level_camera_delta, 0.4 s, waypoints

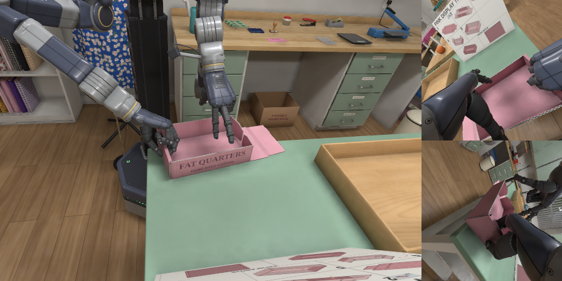R -96 478 509, 24 89 -40, 91 -6 41, 6, tips 17 40 122, 24 59 124, 8 61 124, -9 40 64, -21 40 56. L 33 403 574, -4 100 9, -39 -10 91, 96, tips 14 31 114, 24 -106 124, 5 -153 101, -10 -40 66, -22 -39 59. Base. Camera 1310, 5 64 77, 100 -8 0

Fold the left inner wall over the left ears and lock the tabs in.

R500499501500500500494t500508496i498491497r500500502l500500500 L500500501t500500500i500500500m500500500r500500501l500500500 B500500500
